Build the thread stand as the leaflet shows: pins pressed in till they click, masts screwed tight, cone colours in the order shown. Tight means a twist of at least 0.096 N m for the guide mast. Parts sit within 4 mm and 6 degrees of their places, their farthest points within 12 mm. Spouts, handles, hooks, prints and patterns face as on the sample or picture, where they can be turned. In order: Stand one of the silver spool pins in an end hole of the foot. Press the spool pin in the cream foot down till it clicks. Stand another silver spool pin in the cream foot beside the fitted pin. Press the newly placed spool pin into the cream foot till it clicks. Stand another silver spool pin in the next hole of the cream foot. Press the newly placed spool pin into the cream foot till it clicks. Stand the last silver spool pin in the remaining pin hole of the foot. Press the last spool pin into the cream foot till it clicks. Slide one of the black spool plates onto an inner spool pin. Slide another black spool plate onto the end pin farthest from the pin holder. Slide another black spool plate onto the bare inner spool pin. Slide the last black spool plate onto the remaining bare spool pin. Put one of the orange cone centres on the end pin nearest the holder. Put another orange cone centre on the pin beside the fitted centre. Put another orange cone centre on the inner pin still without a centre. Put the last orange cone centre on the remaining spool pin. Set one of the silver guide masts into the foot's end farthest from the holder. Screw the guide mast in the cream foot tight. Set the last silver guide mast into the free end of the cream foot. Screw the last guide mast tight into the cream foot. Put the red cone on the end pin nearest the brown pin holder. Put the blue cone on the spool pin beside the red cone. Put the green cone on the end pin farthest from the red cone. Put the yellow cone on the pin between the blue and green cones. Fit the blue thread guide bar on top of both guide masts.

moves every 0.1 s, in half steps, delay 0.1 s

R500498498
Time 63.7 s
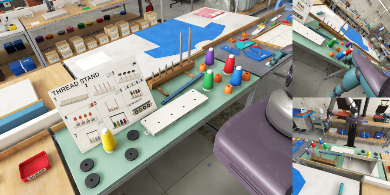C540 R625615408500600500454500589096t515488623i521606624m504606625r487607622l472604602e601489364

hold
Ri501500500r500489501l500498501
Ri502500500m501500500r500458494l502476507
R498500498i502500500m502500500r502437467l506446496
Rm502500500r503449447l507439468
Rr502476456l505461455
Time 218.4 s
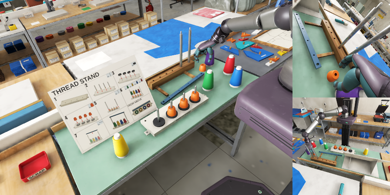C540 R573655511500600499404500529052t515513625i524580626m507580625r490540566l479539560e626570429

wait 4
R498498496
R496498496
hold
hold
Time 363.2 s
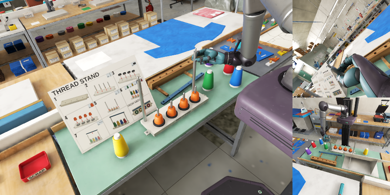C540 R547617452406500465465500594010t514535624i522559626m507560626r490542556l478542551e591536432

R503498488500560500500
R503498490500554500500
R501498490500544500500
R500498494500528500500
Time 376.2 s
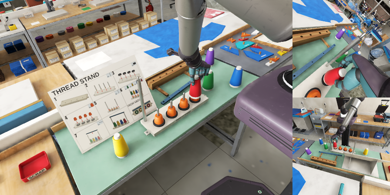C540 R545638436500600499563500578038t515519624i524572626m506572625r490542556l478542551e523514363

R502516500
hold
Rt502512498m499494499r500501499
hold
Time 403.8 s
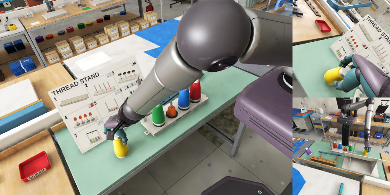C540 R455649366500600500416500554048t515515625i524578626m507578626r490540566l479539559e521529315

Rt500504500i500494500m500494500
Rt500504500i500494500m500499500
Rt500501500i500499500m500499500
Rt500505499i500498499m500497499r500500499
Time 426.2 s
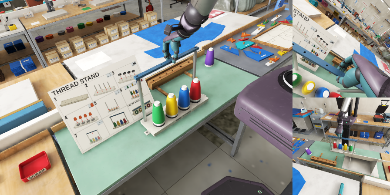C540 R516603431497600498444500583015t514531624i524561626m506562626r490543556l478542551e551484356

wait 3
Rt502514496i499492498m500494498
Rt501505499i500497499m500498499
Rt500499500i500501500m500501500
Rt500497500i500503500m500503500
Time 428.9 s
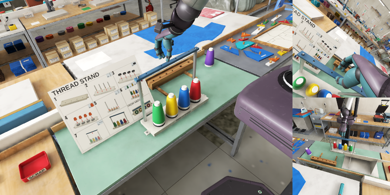C540 R507597424500600500442500582021t515529625i523566625m506564626r490540566l479539559e553482348

R398500422t500505500i500495500m500494500e436564384
R408502431t500505500i500495500m500494500
R429508446t500505500i500495500m500494500
R458518468t500505500i500495500m500494499
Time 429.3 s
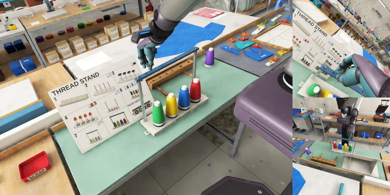C540 R489597411500600501442500581008t515535625i524560625m506557626r490540566l479539559e542492329

R483524485t500505500i500495500m500495499
R498528496t500506500i500495500
R504528500i500495500
R504528500t500505498i500498499m500498499
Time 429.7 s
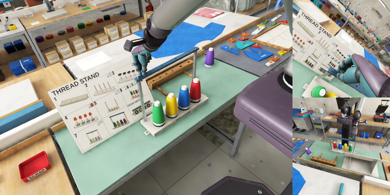C540 R485601409500600501442499582000t515541625i524554626m506551625r490540566l479539559e538497325

R504530500t500510496i499496498m500495498r500500498l500501498
R502530500t501515494i498494497m499493497r500500497l501500497
R502530500t501516494m499493497r500500497l501500497
Rr500500497l501501497
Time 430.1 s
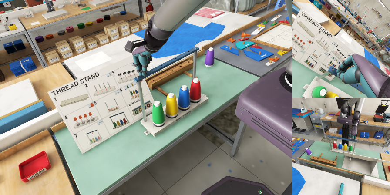C540 R486602408499600500442499582000t515543624i523551625m506549624r490540564l479539557e537497326

Rr500500497l501500497
Rr500500497l500500498
R502526502r500500497l500500498
R502514502r500500497l500501498
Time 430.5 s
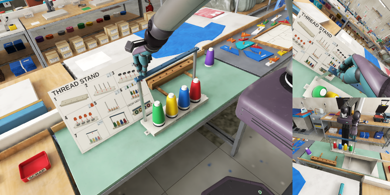C540 R486602408499600500442499582000t515543624i523551625m506549624r490540560l479539554e537497326

R502496504
R508478508r500501498l500501498
R519464515t501514495
R550464533l500501499e534456536
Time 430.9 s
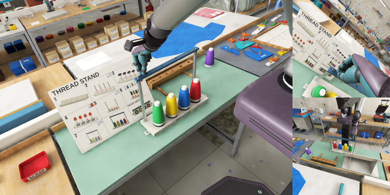C540 R486600409500600500442500581000t515544624i523552625m506549625r491540557l479540552e538498325

R579478553r499501499e546438577
R602492570l500501500e560428612
R612498578r499501499e569434624
R614498581r500502499e579442625
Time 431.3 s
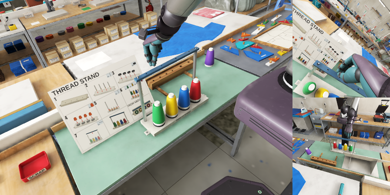C540 R499597418500600500442500582000t515544624i523552625m506549625r490541557l478542551e545488335

R616498579e582454617
R616498579t501510496i499496499m500496498r500501499l500501499
R616498579t500503499i500499500m500499500r500501499l500500499
R616500579i500499500r500500501l500499501
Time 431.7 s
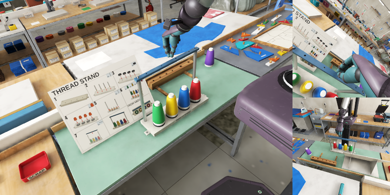C540 R518597432500600500442500582000t516544624i523552625m506550625r490543556l478542551e559479356

R612500576m500499500r500499503l501498503
R598506568m500499499r500499504
R577512552r500499503l501499502
R548520531l500500502
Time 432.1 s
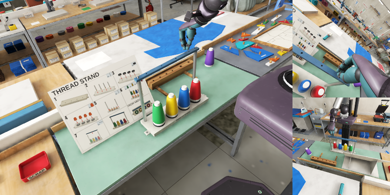C540 R536597445500600500442500582000t516543624i523553625m506550625r490542559l479540553e563479366

R523524513
R508526502r500500501
R502528498
R502530498t501506498i500497499m499498499
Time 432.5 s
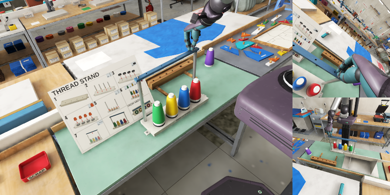C540 R540601448500600501442499581000t515543624i523552625m506550625r490542560l478540555e561481371

R502532498t501511496i499495498m499495498r500500499
R502530498t501514494i499494497m500493496r500500498l501500498
Rm500494497r500501497l501501498
hold
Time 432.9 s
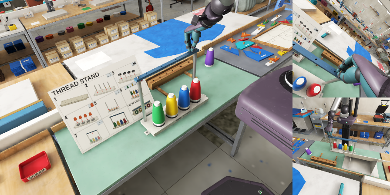C540 R541602448499600501442498582000t516544624i524552625m506549624r490542559l479540554e560482373

Rt501513495r500501498l500501498
hold
R498526500r499500498
R498514500t500503499i500502500m501503500r500499501l501499501
R500500500t499486501i501514501m501517501r500497504l501499504
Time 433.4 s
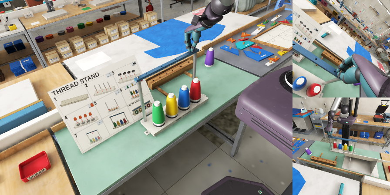C540 R541602448499600501442499582000t516544623i524552625m506549624r490543556l478542551e560482373

R502472496t499474501i501520501m500523501r500498508l501498507
R507444490t499471502i501519501m500518501r500499507
R522428471t500480500i499515500m500515500l500499504
R537432452t500493500i499508500m500508500r500500502
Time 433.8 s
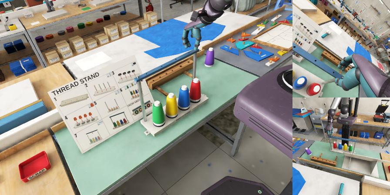C540 R541597447500600500442500581036t515520625i525571625m506571625r490540564l479539558e564480370

R546446438i499504500
R546458438t500501500m500501500r500500501
R539470448
R528482462
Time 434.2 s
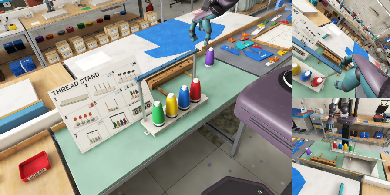C540 R548587437500600501442499582046t515516625i524577625m506577625r490540566l479539559e578473358

R517490479
hold
hold
hold
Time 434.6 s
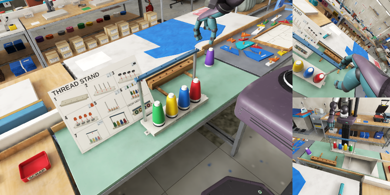C540 R551585434500600501442499582046t515517624i524577625m506577625r490540566l479539559e585471353

hold
hold
hold
hold
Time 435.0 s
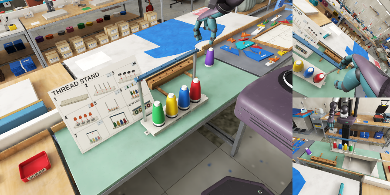C540 R551586434500600500442500581046t515517624i524577625m506577625r490540566l479539559e585471353

hold
hold
hold
hold
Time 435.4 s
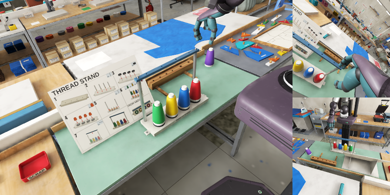C540 R551586434500600500442500581046t515517624i524577625m506577625r490540566l479539559e585471353

done
